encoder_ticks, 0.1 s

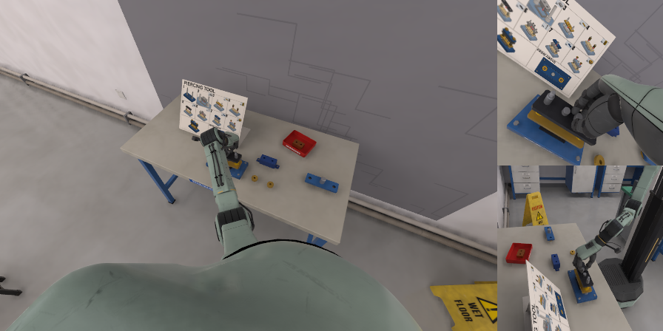R joints -46 31 71 -25 -72 43, 613 449 931, 2 2 -100, 100 7 2, 9, tips 19 42 149, 32 68 150, 8 71 150, -13 52 67. Torso joints 742. Base. Camera 93 36 1713, 51 29 -81, 49 -87 0
1529,2398,2851,1766,1227,2541,9,19,42,149,32,68,150,8,71,150,-13,52,67,742,0,0,2048

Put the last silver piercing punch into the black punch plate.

1529,2398,2852,1766,1226,2541,10,19,41,149,32,69,150,8,72,150,-13,52,67,742,0,0,2048
